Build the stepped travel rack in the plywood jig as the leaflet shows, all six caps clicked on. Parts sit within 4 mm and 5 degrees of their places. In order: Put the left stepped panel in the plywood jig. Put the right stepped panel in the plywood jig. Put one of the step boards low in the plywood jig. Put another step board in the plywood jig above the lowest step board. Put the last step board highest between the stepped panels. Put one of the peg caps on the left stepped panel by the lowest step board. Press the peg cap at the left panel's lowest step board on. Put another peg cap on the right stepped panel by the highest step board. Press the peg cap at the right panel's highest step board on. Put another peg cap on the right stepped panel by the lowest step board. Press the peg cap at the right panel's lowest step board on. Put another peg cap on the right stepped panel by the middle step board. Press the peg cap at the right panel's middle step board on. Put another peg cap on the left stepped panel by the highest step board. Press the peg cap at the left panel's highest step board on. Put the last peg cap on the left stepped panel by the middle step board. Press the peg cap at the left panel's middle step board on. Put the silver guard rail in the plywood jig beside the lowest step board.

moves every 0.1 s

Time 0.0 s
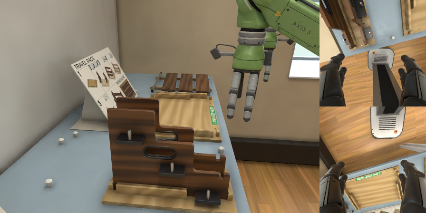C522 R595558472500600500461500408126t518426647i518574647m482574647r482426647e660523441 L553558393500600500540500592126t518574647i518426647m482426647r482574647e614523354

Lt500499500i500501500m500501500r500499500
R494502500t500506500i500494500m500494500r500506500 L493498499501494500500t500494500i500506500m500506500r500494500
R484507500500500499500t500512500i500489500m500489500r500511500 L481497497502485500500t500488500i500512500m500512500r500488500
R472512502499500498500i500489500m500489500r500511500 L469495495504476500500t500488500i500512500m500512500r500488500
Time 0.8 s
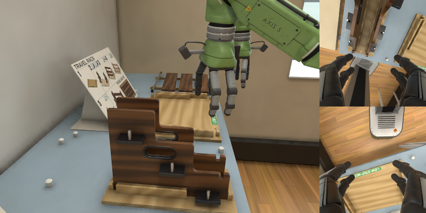C522 R576568478508600495461499408094t518443647i518553647m482553647r482447647e641526450 L531554389498599510477489597093t518557647i518448647m482448647r482552647e600524359

R496511538496500497500t500506500i500496500m500496500r500504500 L466490489507466499500t500494500i500511500m500511500r500489500
R510507542497500499500t500507500i500497500m500497500r500503500 L468489488508466499500t500493500i500511500m500511500r500489500
R519505542498500499500t500505501i500485500m500485500r500515500 L470488488508466498500t500492500i500511500m500511500r500489500
R522506541499500500500t500499500i500498500m500498500r500502500 L471488487508466498500t500491500i500512500m500512500r500488500e479498497
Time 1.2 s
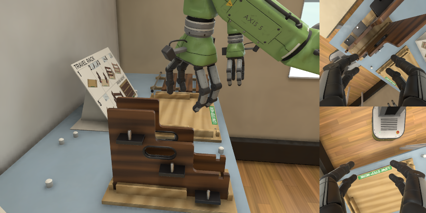C522 R580571495511599491460496408079t518450647i518545647m482545647r482455647e635524457 L517549385494598520434481572072t518548647i518460647m482460647r482540647e589524359

R521508540500500501500t500500499i500499500m500499500r500501500 L472489486509466497500t500491500i500512500m500512500r500488500e482496495
R519511540502500502500t500501500i500505500m500505500r500494500e500503507 L473489485509466497500t500491500i500512500m500512500r500488500e483498494
R518513540504500504500t500502500e502499505 L473489485509466498500t500490500i500505500m500505500r500495500e484499494
R517514538505500505500i500502500m500502500r500498500e504498503 L473489485509466498500t500488500i500505500m500505500r500495500e485499494
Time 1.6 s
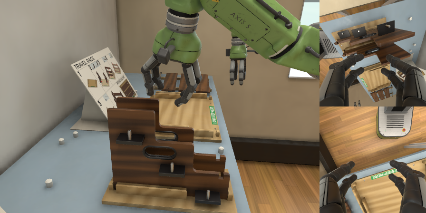C522 R587576512507599493461496408081t518451647i518548647m482548647r482451647e635524461 L505545379487595528407478529049t518537647i518471647m482471647r482529647e582522357

R517516536506500505500 L473490485509465497500t500488500
R514515530506500505500 L473490485508466497500t500496499i500509498m500509498r500491498
R511512524505501505500 L472491485508466498500t500486496i500524492m500524492r500476492
R506507515504501504500 L472491485507465498500t500496499i500505499m500505499r500495499
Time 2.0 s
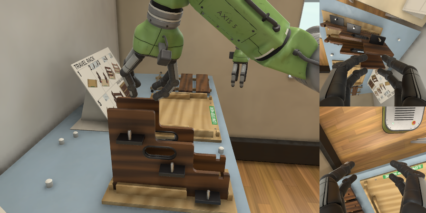C522 R592582524501600499460499408082t518451647i518549647m482549647r482451647e637527464 L492542373476592530404482479022t518524645i518485643m482485643r482515643e574524354

L472492484507465497500t500499501i500494502m500494502r500506502
L472492484507465497500
Re497519503 L471492484507465497500i500491502m500491502r500509502
L471492485507466498500
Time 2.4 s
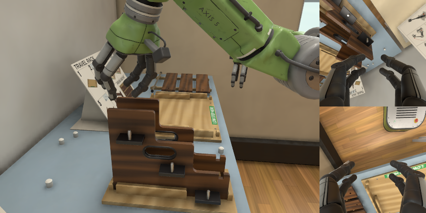C522 R592582525500600500460500408082t518451647i518549647m482549647r482451647e638528464 L480538366467591525426492433035t518526647i518475647m482475647r482525647e565524353

R501500500 L471493486507466498500
L475494488506470498500
L481494490504476498500
L489496494502485499500
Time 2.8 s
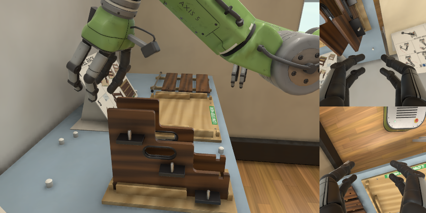C522 R592583525500600500460500408082t518451647i518549647m482549647r482451647e638528464 L469536361462591518457500410036t518526647i518474647m482474647r482526647e558522352

hold
hold
hold
L501499500
hold
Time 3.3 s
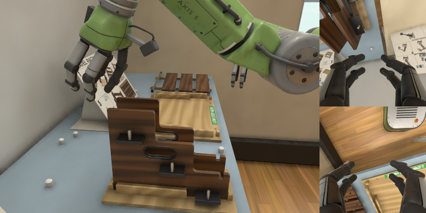C522 R592583525500600500460500408082t518451647i518549647m482549647r482451647e638528463 L469536361461591517460500408036t518526647i518474647m482474647r482526647e557522352

R502499499
hold
Re497519504
hold
hold
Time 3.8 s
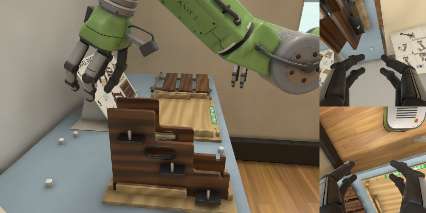C522 R592582525500600500460500408082t518451647i518549647m482549647r482451647e638528463 L469536361461591517460500408036t518526647i518474647m482474647r482526647e557522352

B500499500
B501494503
B503485508
B505475513
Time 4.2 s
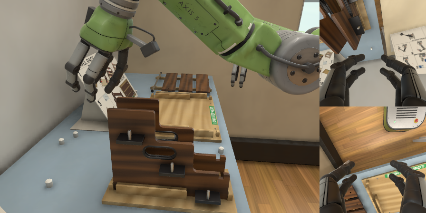C522 R591582526500600501461500408082t518451647i518549647m482549647r482451647e638528466 L469536360461591517461500408036t518526647i518474647m482474647r482526647e558522354

B507465517
B508456521
B510448525
B512442529
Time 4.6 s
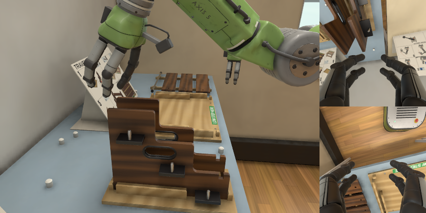C522 R587582541500600500467500406082t518451647i518549647m482549647r482451647e637528483 L475536368460591514466500406036t518526647i518474647m482474647r482526647e564522366

B513439531
B513436532
B513435532
B514435532
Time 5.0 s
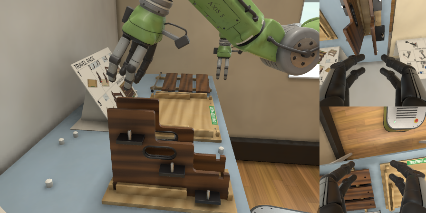C522 R577582563500600500477500403082t518451647i518549647m482549647r482451647e633528514 L484536380459591510476500403036t518526647i518474647m482474647r482526647e574522390

B513438531
B512442529
B510448526
B509455523
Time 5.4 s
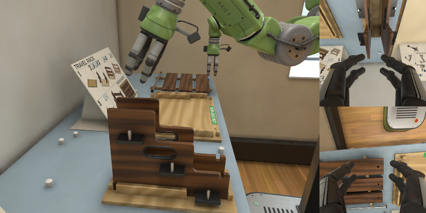C522 R569583580500600500484500401082t518451647i518549647m482549647r482451647e629528531 L490536390458591507483500401036t518526647i518474647m482474647r482526647e577522403

B507463518
B505472514
B503483509
B501493504
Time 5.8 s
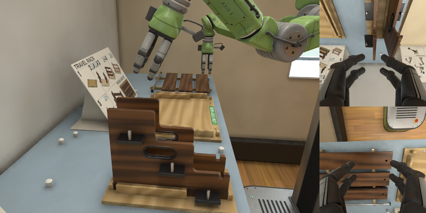C522 R564583588500600500488500401082t518451647i518549647m482549647r482451647e626528542 L493536396458591505488499401036t518526647i518474647m482474647r482526647e580522412

hold
hold
hold
hold
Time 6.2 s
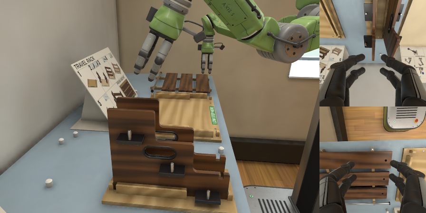C522 R564582587500600500488500401082t518451647i518549647m482549647r482451647e626528542 L493536394458591505488500401036t518526647i518474647m482474647r482526647e580522412

hold
L501511502
L501523499
L502529498
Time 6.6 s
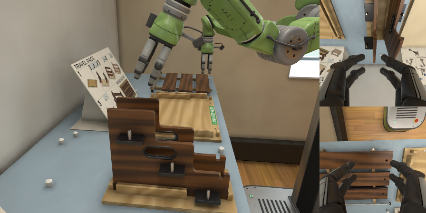C522 R564583588500600500488500401082t518451647i518549647m482549647r482451647e626528542 L493541395458591505488500401036t518526647i518474647m482474647r482526647e581525413

L501524498
L501515499500499501500
hold
hold
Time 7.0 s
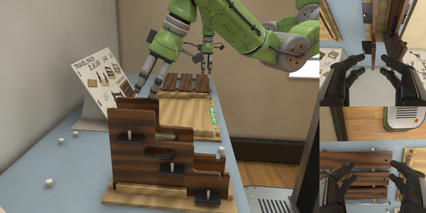C522 R564582588500600500488500401082t518451647i518549647m482549647r482451647e626528542 L493548394458590505489500401036t518526647i518474647m482474647r482526647e583529413

hold
hold
hold
L502499499
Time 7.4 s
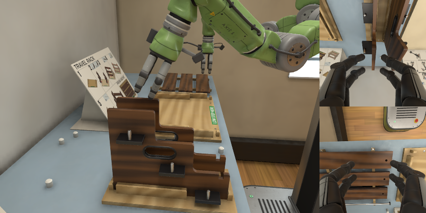C522 R564582588500600500488500401082t518451647i518549647m482549647r482451647e626528542 L493548394458590505489500401036t518526647i518474647m482474647r482526647e583529413

hold
hold
L502499500
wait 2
L501510500t500494500i500505500m500505500r500495500
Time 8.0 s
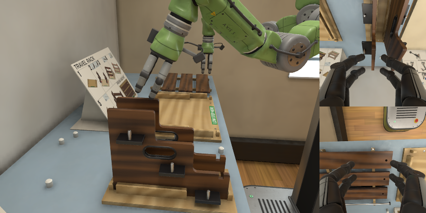C522 R564582588500600500488500401082t518451647i518549647m482549647r482451647e626528542 L493548394457590505489500401036t518526647i518474647m482474647r482526647e584529413

L500521499
L500526499500500499500t500494500i500505500m500505500r500495500
L500522499t500496500i500505500m500505500r500495500
L501513500t500491497i500512496m500512496r500488496
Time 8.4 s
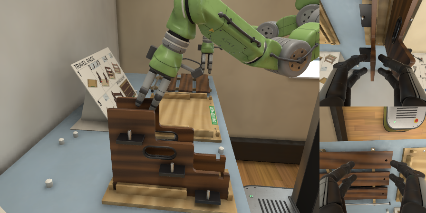C522 R564582588500600500488500401082t518451647i518549647m482549647r482451647e626528542 L493558394459591505488500401023t518519647i518480647m482480647r482520647e585532414

L502505500t500498500i500502500m500502500r500498500
Li500500501m500500501r500500501
Li500496502m500496502r500504502
hold
Lt500501500
Lt500495500i500506500m500506500r500494500
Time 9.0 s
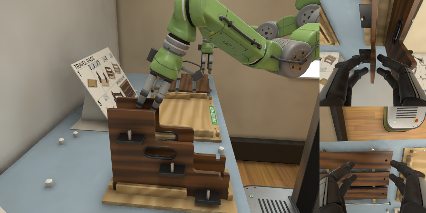C522 R564582588500600500488500401082t518451647i518549647m482549647r482451647e626528542 L493559394458591505489500401020t518517647i518482647m482482647r482518647e586533414

Li500506500m500506500r500494500
Lt500495500
Lt500494500i500506500m500506500r500494500
Lt500495500i500506500m500506500r500494500
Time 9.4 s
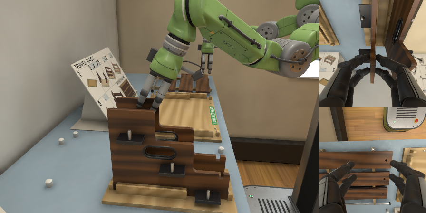C522 R564582588500600500488500401082t518451647i518549647m482549647r482451647e626528542 L493559394458591505489500401009t518512647i518487647m482487647r482513647e586533414

Lt500499500i500501500m500501500r500494500
Lt500488494i500518491m500518491r500483491
Lt500476486i500534478m500534478r500467479
Lt500468479i500545466m500545466r500457466
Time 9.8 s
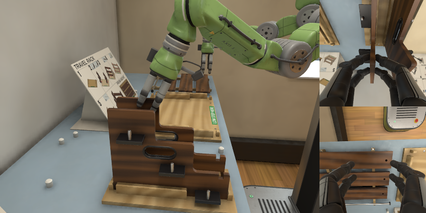C522 R564582588500600500488500401082t518451647i518549647m482549647r482451647e626528542 L493559394458591505489500401005t518510646i518489647m482489647r482510647e586533414

Li500543467m500543467
L501498500i500543468m500543468r500459469
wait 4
L501497500
L501496500
hold
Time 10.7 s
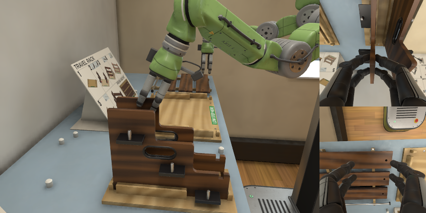C522 R564582588500600500488500401082t518451647i518549647m482549647r482451647e626528542 L493559394459591505488500401003t518509646i518489646m482490646r482509646e586533414

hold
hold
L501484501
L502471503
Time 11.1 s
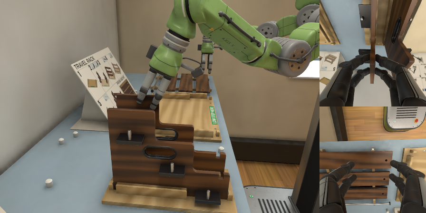C522 R564582588500600500488500401082t518451647i518549647m482549647r482451647e626528542 L493555394458591505488500401003t518509646i518490646m482490646r482509646e585532414

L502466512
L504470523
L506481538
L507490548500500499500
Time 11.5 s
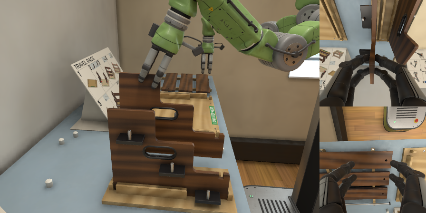C522 R564582588500600500488500401082t518451647i518549647m482549647r482451647e626528542 L494545405458591504489499401003t518509646i518489646m482489646r482509646e584529417

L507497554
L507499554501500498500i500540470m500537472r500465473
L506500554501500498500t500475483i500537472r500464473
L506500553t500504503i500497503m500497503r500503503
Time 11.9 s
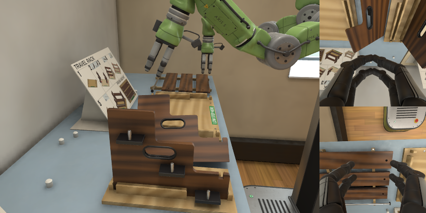C522 R564582588500600500488500401082t518451647i518549647m482549647r482451647e626528542 L496545428460591504489500401000t518504644i518495644m482495644r482504644e585530427

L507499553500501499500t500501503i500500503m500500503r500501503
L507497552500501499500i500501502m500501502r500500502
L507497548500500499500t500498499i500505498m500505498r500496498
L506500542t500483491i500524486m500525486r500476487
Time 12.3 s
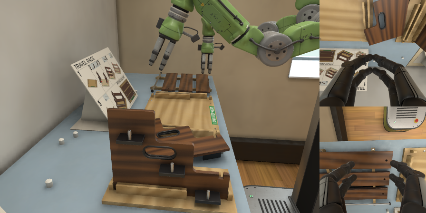C522 R564582588500600500488500401082t518451647i518549647m482549647r482451647e626528542 L498544449461592504489499401000t518507647i518494647m482494647r482506646e586530436

L504503526t500488494i500518491m500518491r500482492
L501503509t500496499i500506498m500507498r500493498
Lt500498499i500504498m500505498r500496498
Li500504498m500505498r500496498
